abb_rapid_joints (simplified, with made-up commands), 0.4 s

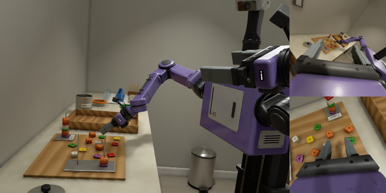R joints 134 72 21 128 9 69 83, 518 -374 75, 69 -29 -67, -38 -92 0, 43. L joints 152 104 64 104 131 91 -58, 401 359 459, 33 -94 -9, -88 -35 33, 94. Torso joints 759. Base. Camera 711 815 481, -30 -94 -19, -95 29 8
T_ROB_R: MoveAbsJ [133.9,71.7,21.4,127.6,9.0,69.2,82.7], v10, fine, tool0;
T_ROB_R: g_MoveTo 43.4;
T_ROB_L: MoveAbsJ [152.0,103.9,64.0,104.1,130.7,90.9,-57.5], v10, fine, tool0;
T_ROB_L: g_MoveTo 94.0;
Set_torso [759.4];
Set_base [0.0,0.0,0.0];

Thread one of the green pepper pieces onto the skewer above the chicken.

T_ROB_R: MoveAbsJ [141.6,82.9,15.9,123.2,10.6,65.6,72.1], v150, fine, tool0;
T_ROB_L: MoveAbsJ [152.0,104.0,64.0,104.0,130.6,91.0,-57.6], v10, fine, tool0;
